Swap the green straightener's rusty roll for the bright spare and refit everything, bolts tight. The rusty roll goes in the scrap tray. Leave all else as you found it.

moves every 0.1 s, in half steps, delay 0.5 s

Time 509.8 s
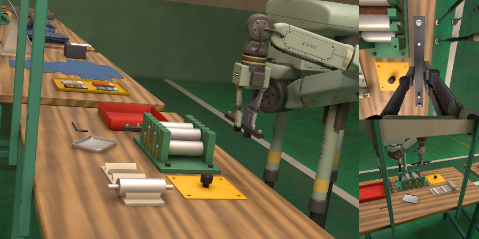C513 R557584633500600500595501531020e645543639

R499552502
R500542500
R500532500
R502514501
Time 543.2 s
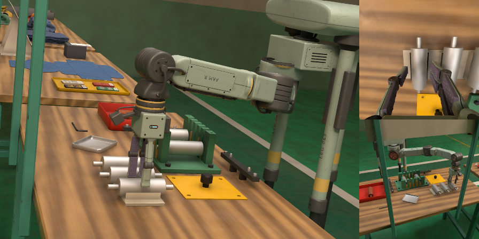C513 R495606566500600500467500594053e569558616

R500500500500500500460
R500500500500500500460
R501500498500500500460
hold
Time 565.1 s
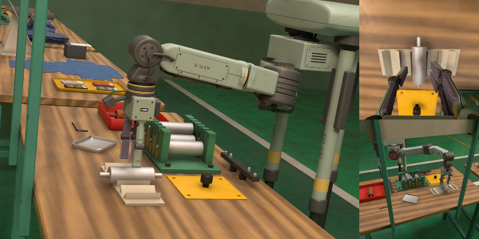C513 R488600585500600500467500595053e571553617

R500508500
hold
R500500500500500500460
R500500500500500500460
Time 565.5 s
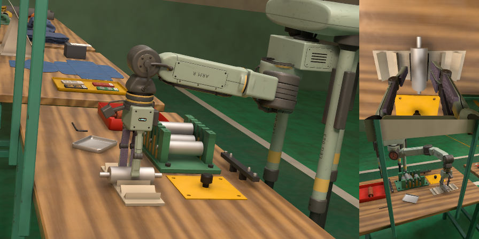C513 R488608585500600500467500595053e572557616

R499500502500500500460
R500500500500500500460
R501500498500500500490
R501500498500500500460
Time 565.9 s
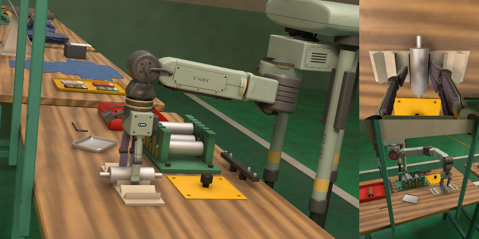C513 R488609585500600500467500595053e572557616

R501500498500500500460
R501500498500500500460
hold
R500500500500500500461
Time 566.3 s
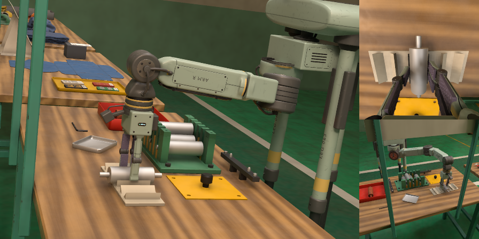C513 R488608585500600500467500595041e572557616

R500500500
hold
hold
R500474500
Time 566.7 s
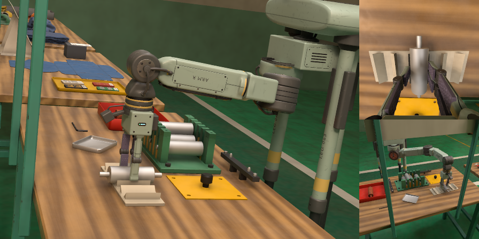C513 R488608585500600500467500595039e572557616

R500448500
R501420505
R508406518
R518412543
R529430569
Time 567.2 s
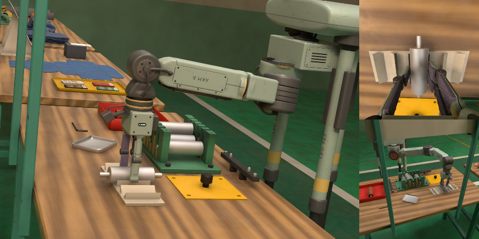C513 R488608585501600500467500595039e572557616

R538442585
R541448592
R543464596502502501500
R545476601
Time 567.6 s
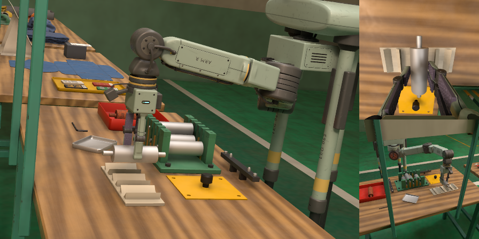C513 R490592589500600500467500595039e574549617

R544488598
R545494601e538498502
R544498603e534500502
R544498603501502498500e528496503
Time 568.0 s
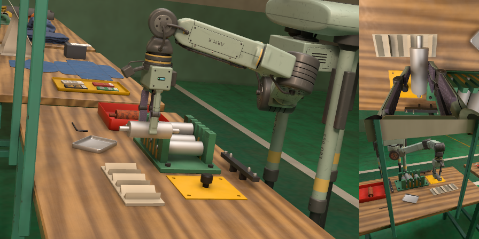C513 R498583608499600499468501595039e585543618

R543498600e525490505
R541498595e522488506
R533498573e516490505
R522496553e510492503
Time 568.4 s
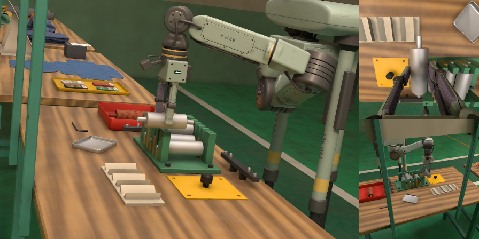C513 R507582629499600499468501595039e595542619

R511496528e506496501
R504494509e502498501
Re500500500
hold
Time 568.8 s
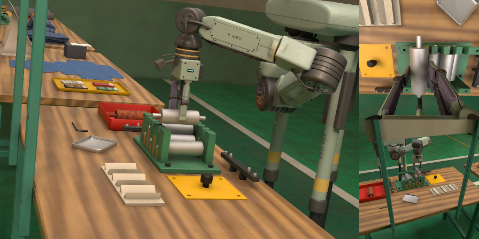C513 R515583647500600499469501595039e599540620

hold
hold
hold
R499496502
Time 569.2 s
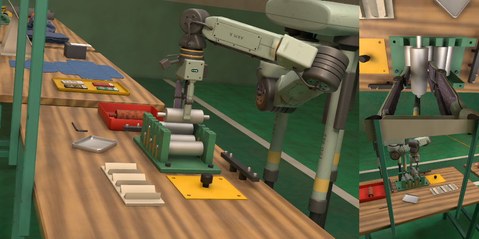C513 R516584651500600500469500595039e600539620

R499500502502502501500
R499502502
R502500501500500500500
R502498501
R502498501
R500500500
R500500500
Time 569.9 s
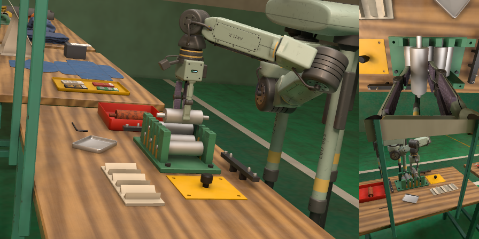C513 R516584651500600500470499595039e599541620

R500500500
R500498500
R502496501
hold
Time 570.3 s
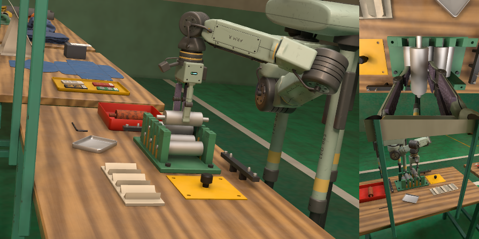C513 R516586651500600500470500595039e599541619

hold
hold
R500494500
R500496500
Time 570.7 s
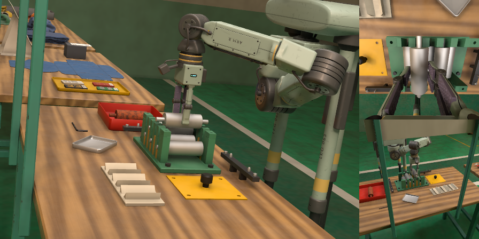C513 R516587651500600500470500595039e599541619

R500510500
R500524500
R502532501
R502530501
R500522500
R500514500
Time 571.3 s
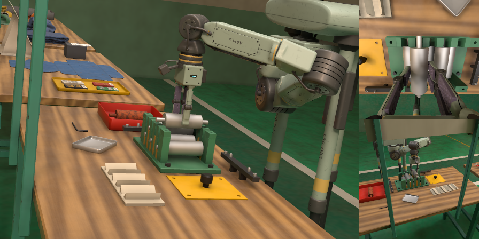C513 R516588651500600500470500595039e599542619

hold
R502502501500500500514
hold
hold
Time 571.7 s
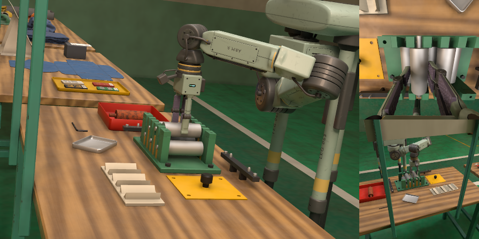C513 R516595651500600500470500595039e600545618

hold
hold
hold
R500478500
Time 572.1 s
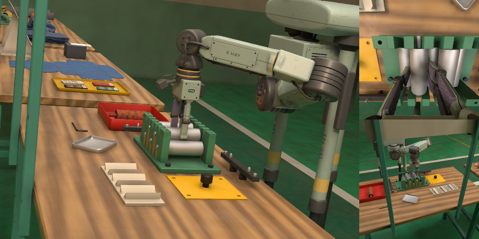C513 R516597651500600500470500595043e600546618

R500456500
R499450502
R499460506500500500481
R490470529
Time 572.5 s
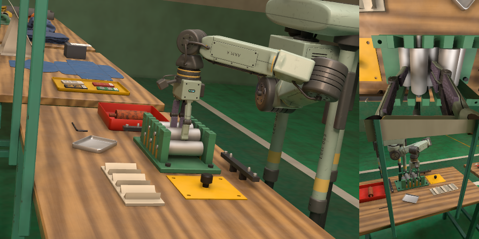C513 R516597651500600500470500595053e600546618

R482478557
R472488586
R466496603e410490502
R465500614e396494506
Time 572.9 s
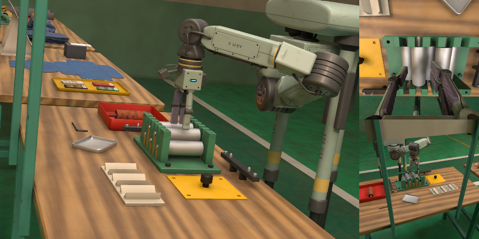C513 R516588652500600500470500595053e599542619

R466504612e391500512
R466512612e387504519
R465524610e389506527
R469544598e392528524
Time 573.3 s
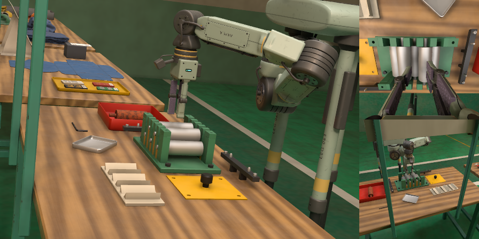C513 R511585668500600500470500595034e586536620

R475558581e408536522
R482558557e436528518
R488546535e464514514
R494526518e484510504
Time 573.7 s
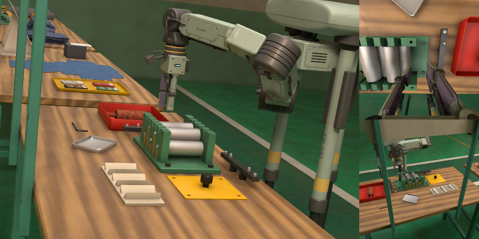C513 R503588692500600500470500595034e563536625

hold
hold
hold
hold
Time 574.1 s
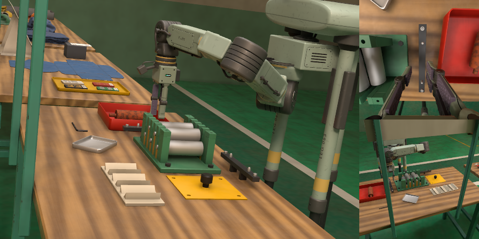C513 R499599705500600500470500595034e548541629

hold
hold
R501518498
R501536498
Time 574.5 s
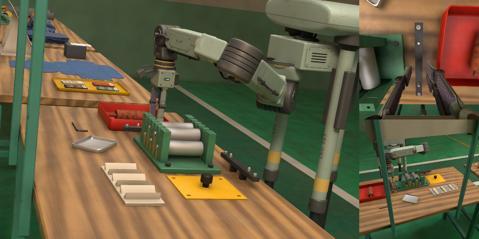C513 R499600706500600500470500595034e547542629

R500544500
R499536502
R500522500
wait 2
R500500500500500500466
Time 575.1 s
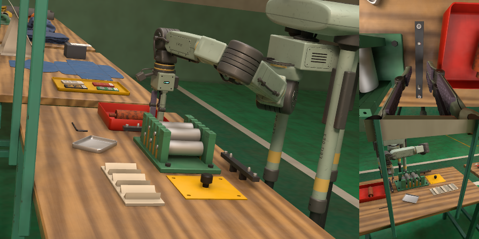C513 R499605705500600500470500595034e546544628

hold
hold
hold
hold
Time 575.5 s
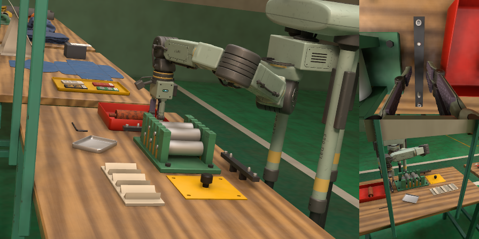C513 R499609705500600500470500595034e546545628

hold
hold
hold
hold
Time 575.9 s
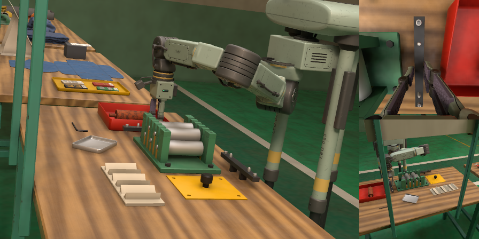C513 R499609705500600500470500595020e546546628

hold
R500474500
R500446500
R500426500
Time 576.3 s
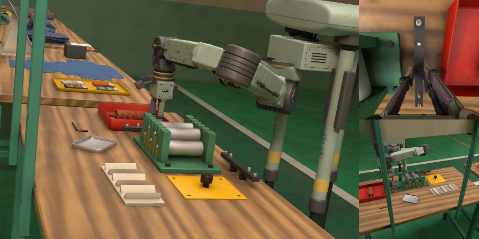C513 R499609705500600500470500595020e546545628

R500416500
R500414500
R499416497500498500500
R499428486500488500500e516474505
